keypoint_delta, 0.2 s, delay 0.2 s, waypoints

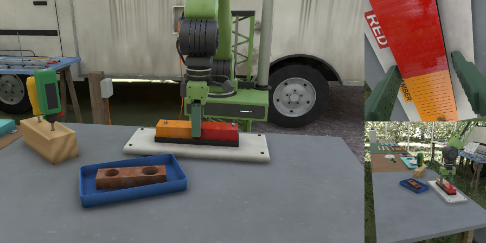R 39 330 813, -1 100 0, -15 0 -99, 68. Base. Camera 383, 0 35 94, 100 1 0

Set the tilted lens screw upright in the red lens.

R479465496509493509529503516 B500500500
